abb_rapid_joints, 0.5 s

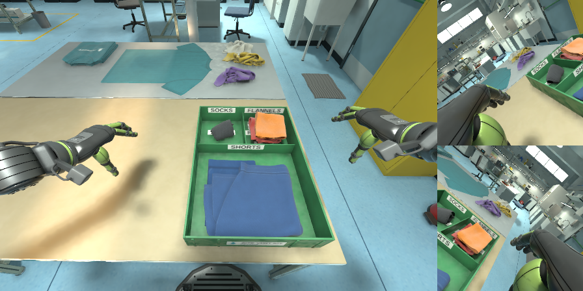R joints 121 98 -119 136 52 -48 45, 424 -333 1080, 33 4 -94, 94 11 33, 96, tips 15 -12 123, 21 106 124, 4 106 125, -13 107 122, -27 101 104. L joints 67 92 -79 140 38 -37 59, 408 261 1040, 30 -17 -94, -91 24 -34, 96, tips 15 12 123, 22 -105 125, 4 -106 126, -13 -107 122, -28 -102 104. Torso joints 473. Base. Head 0 50. Camera 98 0 1438, 64 0 -77, 0 -100 0
T_ROB_R: MoveAbsJ [121.1,97.8,-119.2,135.7,52.2,-48.0,45.1], vmax, fine, tool0;
T_ROB_R: g_MoveTo 96.0;
T_ROB_R: Set_thumb [14.6,-11.9,123.0];
T_ROB_R: Set_index [21.1,105.7,124.2];
T_ROB_R: Set_middle [4.1,106.0,125.4];
T_ROB_R: Set_ring [-13.0,107.0,121.6];
T_ROB_R: Set_little [-27.0,101.0,104.0];
T_ROB_L: MoveAbsJ [67.2,91.7,-79.0,139.6,38.4,-36.9,59.2], vmax, fine, tool0;
T_ROB_L: g_MoveTo 96.0;
T_ROB_L: Set_thumb [14.6,11.7,123.1];
T_ROB_L: Set_index [21.5,-104.7,124.6];
T_ROB_L: Set_middle [3.7,-106.2,125.6];
T_ROB_L: Set_ring [-12.9,-107.3,121.9];
T_ROB_L: Set_little [-27.8,-101.6,103.7];
Set_torso [473.4];
Set_base [0.0,0.0,0.0];
Set_head [0.1,50.0];

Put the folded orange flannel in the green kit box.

T_ROB_R: MoveAbsJ [120.9,97.3,-119.4,135.5,51.7,-47.9,45.9], vmax, fine, tool0;
T_ROB_R: Set_thumb [14.7,-11.4,123.1];
T_ROB_R: Set_index [21.0,105.3,124.2];
T_ROB_R: Set_middle [4.2,105.9,125.3];
T_ROB_R: Set_ring [-13.0,107.2,121.5];
T_ROB_R: Set_little [-27.6,104.0,102.1];
T_ROB_L: MoveAbsJ [67.1,91.7,-79.1,139.3,38.4,-36.6,59.1], vmax, fine, tool0;
T_ROB_L: Set_thumb [14.7,12.0,123.3];
T_ROB_L: Set_index [21.5,-105.5,124.3];
T_ROB_L: Set_middle [3.7,-106.4,125.6];
T_ROB_L: Set_ring [-12.8,-107.2,121.9];
T_ROB_L: Set_little [-28.4,-104.6,101.9];
Set_base [0.1,0.0,0.0];
